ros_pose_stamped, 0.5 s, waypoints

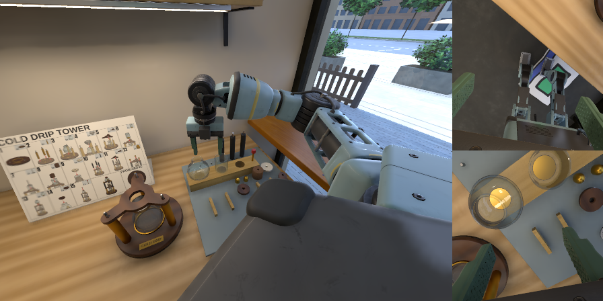R 489 -366 208, 0 0 -100, -75 -66 0, 73. L 328 159 404, 0 0 -100, 0 -100 0, 110. Base. Head -50 38. Camera 154 -66 557, 51 -60 -62, -77 -64 0
right_pose: {position: {x: 0.4887, y: -0.3660, z: 0.2081}, orientation: {x: -0.911, y: 0.413, z: -0.002, w: 0.001}}
right_gripper: {position: 0.0731}
left_pose: {position: {x: 0.3283, y: 0.1592, z: 0.4043}, orientation: {x: 1.000, y: 0.000, z: -0.001, w: 0.002}}
left_gripper: {position: 0.1100}
base: {forward: 0.0000, left: 0.0000, turn_left: 0.000}
head: {pan: -0.874, tilt: 0.663}

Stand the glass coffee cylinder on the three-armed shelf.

right_pose: {position: {x: 0.4949, y: -0.4415, z: 0.1386}, orientation: {x: -0.888, y: 0.459, z: -0.002, w: 0.000}}
left_pose: {position: {x: 0.3284, y: 0.1593, z: 0.4043}, orientation: {x: 1.000, y: 0.000, z: -0.001, w: 0.001}}
head: {pan: -0.874, tilt: 0.661}
